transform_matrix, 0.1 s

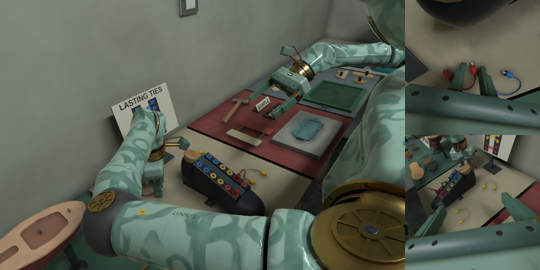R 440 -205 190, 40 75 -53, 88 -48 -2, 110. L 582 105 12, 0 0 -100, -72 69 0, 26. Base. Camera 127 432 549, 55 -63 -55, -77 -64 -3
right matrix: 0.270 0.877 0.398 0.440 0.462 -0.481 0.745 -0.205 0.845 -0.017 -0.535 0.190; gripper: 0.110
left matrix: -0.691 -0.723 0.002 0.582 -0.723 0.691 -0.001 0.105 0.000 -0.002 -1.000 0.012; gripper: 0.026
base: 0.000 0.000 0.000

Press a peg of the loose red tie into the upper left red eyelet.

left matrix: -0.691 -0.722 0.003 0.582 -0.722 0.691 -0.001 0.104 -0.001 -0.003 -1.000 0.011; gripper: 0.000
